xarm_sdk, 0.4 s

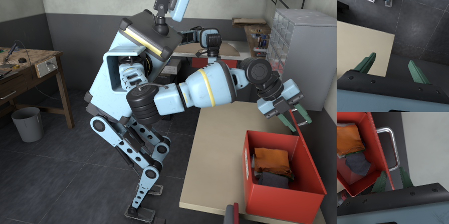R 664 -474 301, 72 1 -70, 70 -1 72, 36. L 378 257 149, 6 0 -100, 0 100 0, 91. Base. Camera 430 -1146 672, -19 85 -49, 97 22 0
right.set_servo_cartesian([663.8, -473.6, 300.5, 134.3, -0.5, 89.9])
right.set_gripper_position(280)
left.set_servo_cartesian([377.6, 257.0, 149.1, -180.0, 3.5, 180.0])
left.set_gripper_position(700)
base.move(0.0, 0.0, 0.0)

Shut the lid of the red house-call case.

right.set_servo_cartesian([621.9, -474.5, 270.1, 129.2, -0.9, 90.4])
right.set_gripper_position(279)
left.set_servo_cartesian([377.7, 257.0, 149.1, -180.0, 3.5, 180.0])
base.move(-0.2, 0.0, 0.0)
